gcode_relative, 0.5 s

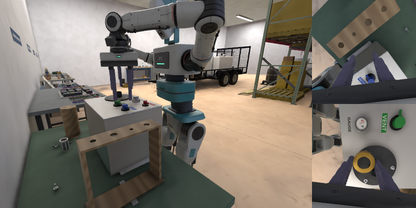R 361 -56 388, 0 -1 -100, 100 5 0, 57. L 462 290 389, 0 0 -100, 95 -33 0, 47. Base. Camera 576 847 522, -40 -87 -28, -91 42 -2

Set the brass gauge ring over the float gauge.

T1 G91 G1 X-22.6 Y78.8 Z-24.2 A0.2 B0.0 C18.8 S47.1
